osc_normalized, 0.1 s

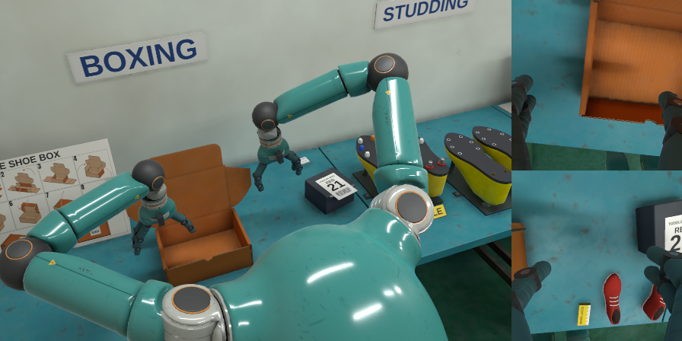R 482 -195 179, 11 -19 -98, -8 -98 18, 100, tips 0 -58 146, 12 59 147, -12 60 147. L 476 163 143, 17 -3 -99, -12 -99 1, 126, tips 0 76 145, 12 -74 147, -12 -74 147. Base. Camera -374 329 949, 71 -38 -59, -51 -86 -6

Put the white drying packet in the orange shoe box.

[0.037, -0.150, 0.033, -0.052, 0.011, 0.012, -0.42, 0.000, 0.066, 0.013, 0.000, -0.054, 0.006, 0.000, -0.054, 0.006, 0.000, 0.000, 0.000, 0.000, 0.000, 0.000, -1.00, 0.000, 0.000, 0.000, 0.000, 0.000, 0.000, 0.000, 0.000, 0.000, 0.000, 0.000, 0.000]
